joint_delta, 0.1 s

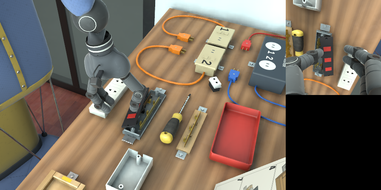R joints 131 3 -109 131 -53 9 15, 477 160 65, 17 10 -98, -90 -39 -20, 52, tips 0 -38 176, 15 37 178, -15 37 178. Torso joints 484. Base. Camera 890 -241 660, -46 55 -70, 76 65 1

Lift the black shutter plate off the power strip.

R519476489503480457486501t500500500i500500500m500500500 T501 B500500500
